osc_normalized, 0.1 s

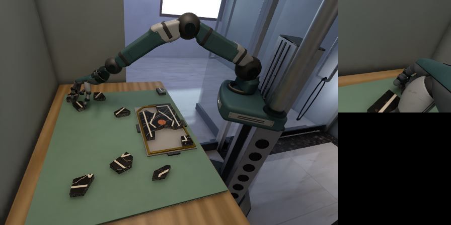R 793 252 56, 17 44 -88, 97 -23 7, 44, tips 15 7 124, 15 87 126, 6 43 74. Base. Camera 261 866 515, 13 -82 -56, -97 -23 11

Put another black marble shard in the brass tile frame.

[0.000, 0.003, 0.013, -0.141, -0.036, 0.139, 0.21, -0.002, 0.008, 0.000, 0.000, -0.011, 0.000, 0.000, 0.000, 0.000, 0.000, 0.000, 0.000]
